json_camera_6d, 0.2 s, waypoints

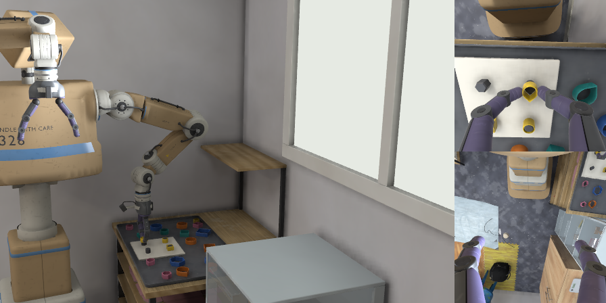R -491 -49 1449, -2 98 21, 90 -8 43, 126, tips 0 -74 146, 0 74 147. L -313 321 1969, -2 98 22, -42 -20 89, 18, tips 0 17 146, 0 -18 146. Base. Camera 781, 1 -98 -21
{"right": {"position": [-0.491, -0.049, 1.449], "rotation": [-0.434, -0.200, 0.879, 0.901, -0.079, 0.427], "gripper": 0.126, "thumb": [0.000, -0.074, 0.146], "index": [0.000, 0.074, 0.147]}, "left": {"position": [-0.313, 0.321, 1.969], "rotation": [-0.908, 0.073, -0.411, -0.418, -0.203, 0.886], "gripper": 0.018, "thumb": [0.000, 0.017, 0.146], "index": [0.000, -0.018, 0.146]}, "base": [0.000, 0.000, 0.000]}

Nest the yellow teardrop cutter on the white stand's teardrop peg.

{"right": {"position": [-0.491, -0.049, 1.449], "rotation": [-0.434, -0.199, 0.879, 0.901, -0.080, 0.427], "gripper": 0.126, "thumb": [0.000, -0.074, 0.146], "index": [0.000, 0.074, 0.147]}, "left": {"position": [-0.313, 0.326, 1.971], "rotation": [-0.906, 0.075, -0.416, -0.422, -0.204, 0.883], "gripper": 0.004, "thumb": [0.000, 0.010, 0.143], "index": [0.000, -0.006, 0.142]}, "base": [0.000, 0.000, -0.001]}
